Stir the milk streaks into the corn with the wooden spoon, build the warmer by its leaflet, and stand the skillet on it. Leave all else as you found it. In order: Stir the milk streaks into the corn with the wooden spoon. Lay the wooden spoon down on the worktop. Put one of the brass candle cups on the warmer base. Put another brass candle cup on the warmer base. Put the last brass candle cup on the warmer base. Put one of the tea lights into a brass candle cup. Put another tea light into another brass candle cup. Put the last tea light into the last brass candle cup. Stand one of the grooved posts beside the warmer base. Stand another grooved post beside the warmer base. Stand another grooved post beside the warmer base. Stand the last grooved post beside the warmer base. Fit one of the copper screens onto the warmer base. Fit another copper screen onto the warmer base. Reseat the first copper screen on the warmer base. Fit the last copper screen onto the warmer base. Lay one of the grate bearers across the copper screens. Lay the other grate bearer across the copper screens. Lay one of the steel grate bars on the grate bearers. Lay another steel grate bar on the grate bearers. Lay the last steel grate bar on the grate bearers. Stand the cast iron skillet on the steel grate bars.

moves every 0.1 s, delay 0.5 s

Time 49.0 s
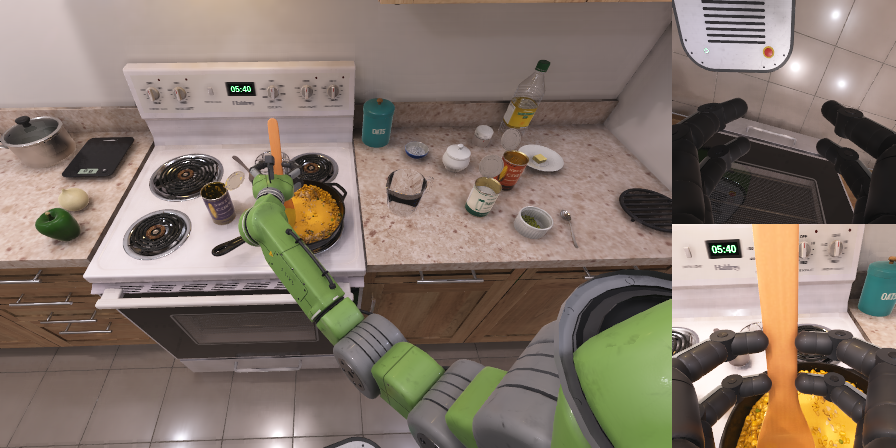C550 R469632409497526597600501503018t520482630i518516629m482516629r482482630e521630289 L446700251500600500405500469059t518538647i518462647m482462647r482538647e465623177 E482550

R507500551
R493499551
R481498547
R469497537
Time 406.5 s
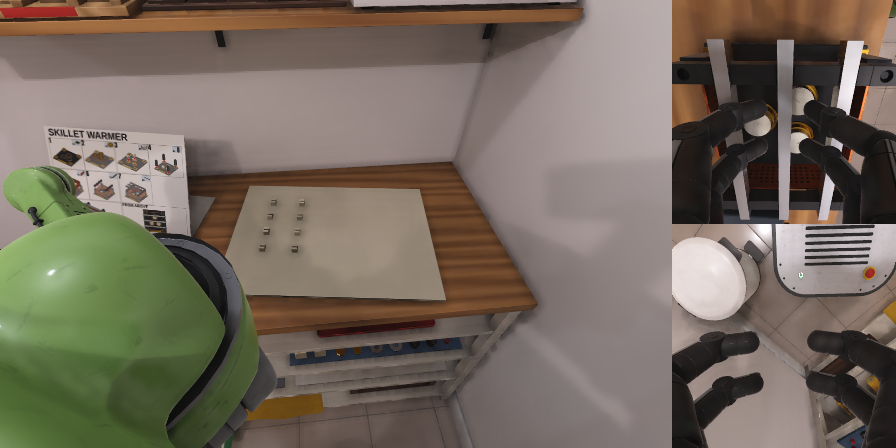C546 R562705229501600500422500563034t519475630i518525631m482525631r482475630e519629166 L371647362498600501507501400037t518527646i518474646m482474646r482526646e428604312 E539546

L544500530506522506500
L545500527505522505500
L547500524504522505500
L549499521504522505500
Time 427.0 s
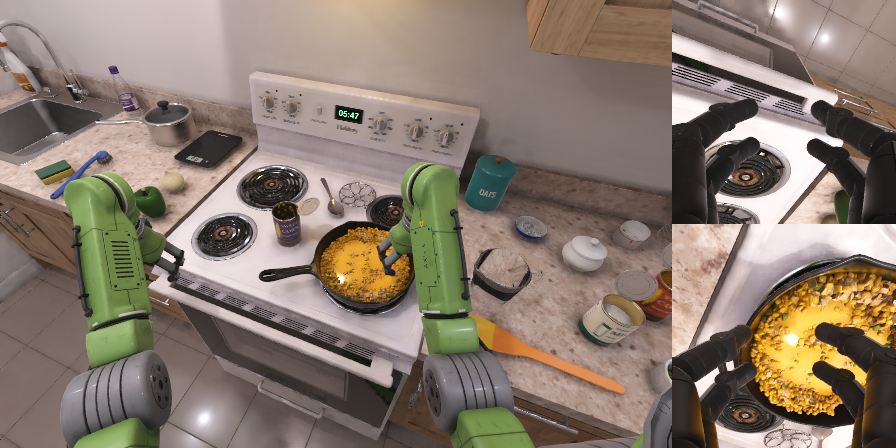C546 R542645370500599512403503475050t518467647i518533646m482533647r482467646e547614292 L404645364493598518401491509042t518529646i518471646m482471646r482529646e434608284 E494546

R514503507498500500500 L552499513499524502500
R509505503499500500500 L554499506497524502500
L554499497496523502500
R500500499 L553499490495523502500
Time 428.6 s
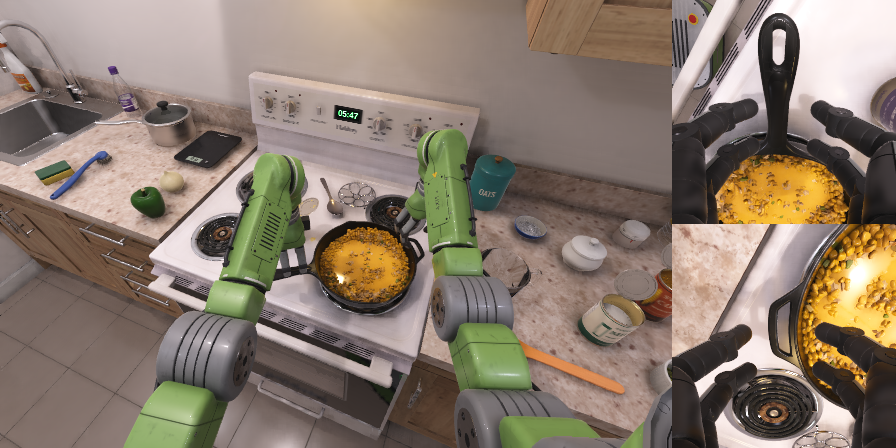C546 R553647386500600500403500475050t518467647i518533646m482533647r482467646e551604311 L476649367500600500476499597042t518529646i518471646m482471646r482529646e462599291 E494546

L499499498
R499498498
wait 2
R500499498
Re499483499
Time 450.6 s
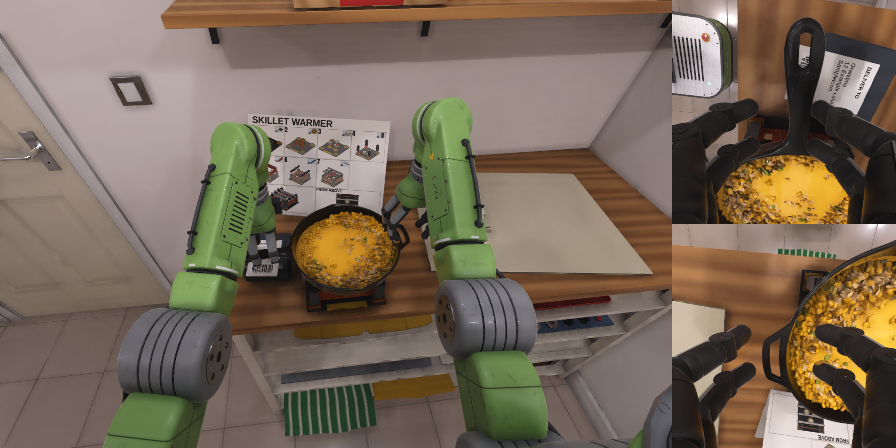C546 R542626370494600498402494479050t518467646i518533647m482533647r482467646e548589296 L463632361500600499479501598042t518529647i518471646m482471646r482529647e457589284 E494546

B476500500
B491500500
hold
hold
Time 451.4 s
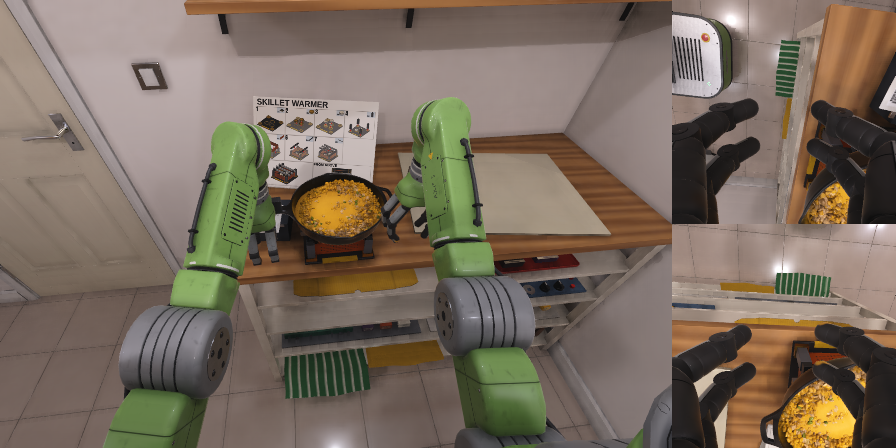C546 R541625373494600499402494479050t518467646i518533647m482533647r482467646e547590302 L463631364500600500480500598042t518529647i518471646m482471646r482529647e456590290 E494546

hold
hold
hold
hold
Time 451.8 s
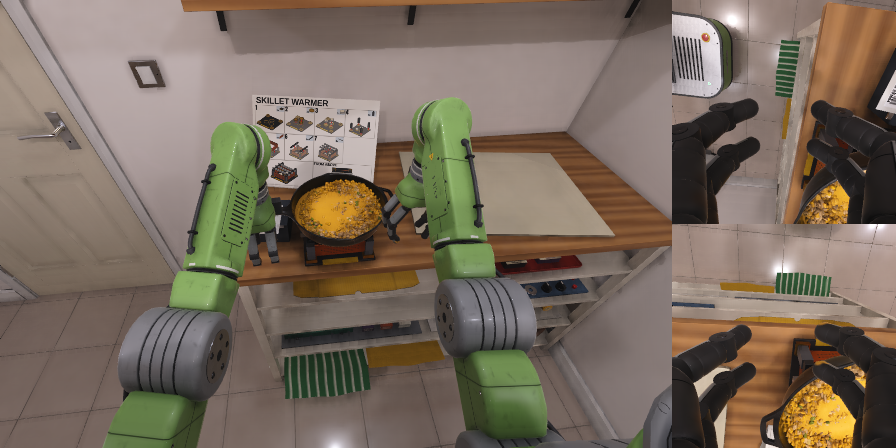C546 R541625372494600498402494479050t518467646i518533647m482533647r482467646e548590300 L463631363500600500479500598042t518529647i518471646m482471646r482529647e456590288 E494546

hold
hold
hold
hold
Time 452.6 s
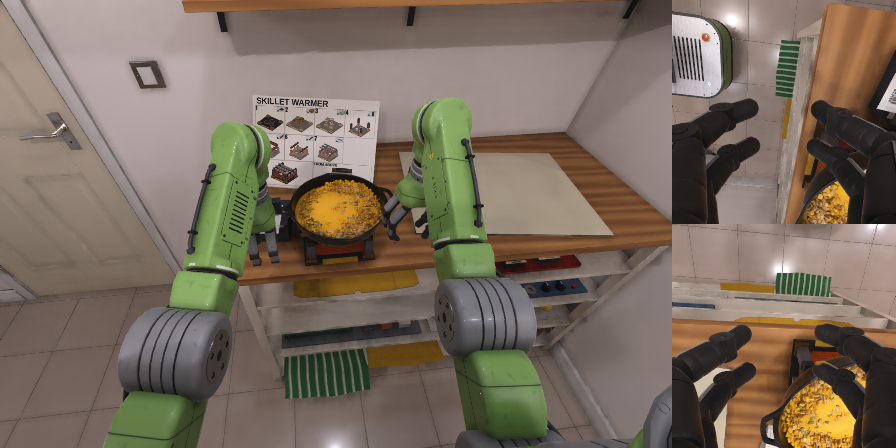C546 R541625372494600498402494479050t518467646i518533647m482533647r482467646e548590300 L463631363500600500480500598042t518529647i518471646m482471646r482529647e456590289 E494546

hold
hold
hold
hold
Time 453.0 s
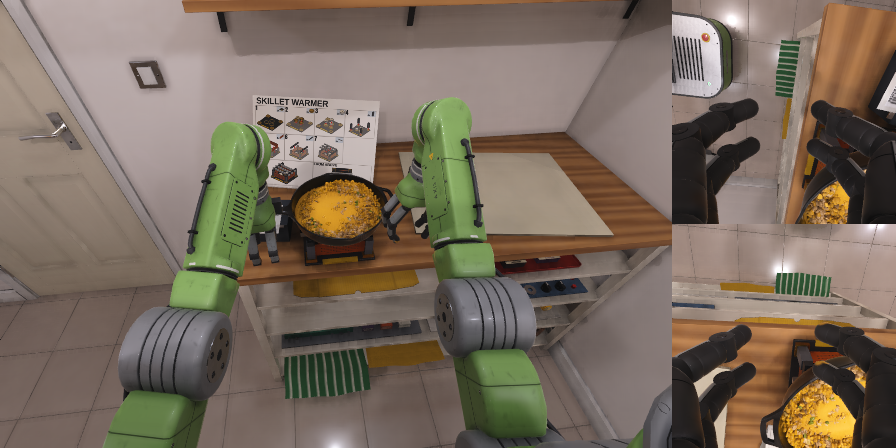C546 R541625372494600498402494479050t518467646i518533647m482533647r482467646e548590300 L463631363500600500480500598042t518529647i518471646m482471646r482529647e456590289 E494546

hold
hold
hold
hold
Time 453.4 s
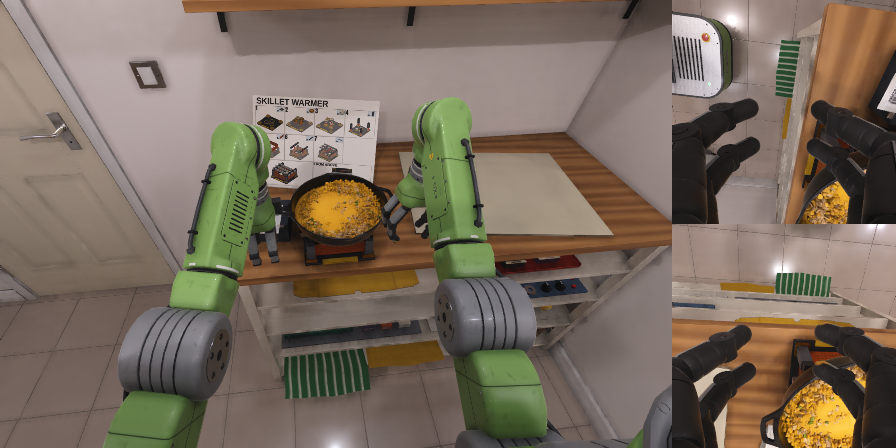C546 R541625372494600498402494479050t518467646i518533647m482533647r482467646e548590300 L463631363500600500480500598042t518529647i518471646m482471646r482529647e456590289 E494546

done
